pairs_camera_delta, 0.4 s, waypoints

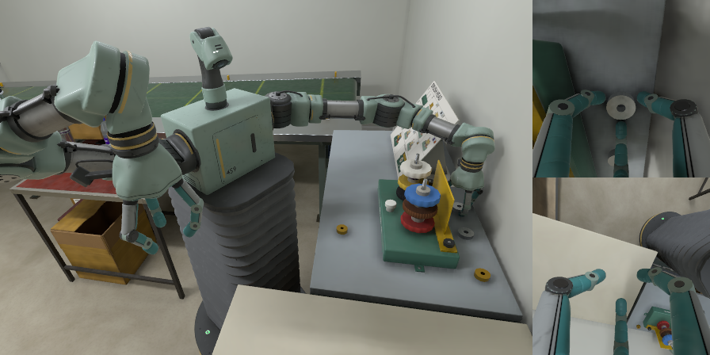R -158 85 511, 9 84 54, 45 -52 73, 52, tips 0 -34 146, 30 17 146, -29 17 146. L 643 95 1072, 10 84 54, 96 -22 16, 53, tips 0 34 146, 30 -17 146, -30 -17 146. Base. Camera 736, -10 -84 -54

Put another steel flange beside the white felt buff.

R: position x=+0 y=+0 z=+0 grip=-1 thumb thumb_x=+0 thumb_y=+1 thumb_z=+0 index index_x=+0 index_y=+0 index_z=+0 middle middle_x=+0 middle_y=+0 middle_z=+0 | L: position x=+0 y=+0 z=+0 grip=-19 thumb thumb_x=+0 thumb_y=-9 thumb_z=-2 index index_x=-11 index_y=+6 index_z=-3 middle middle_x=+10 middle_y=+7 middle_z=-3 | base forward=+0 left=+0 turn_left=+0.0
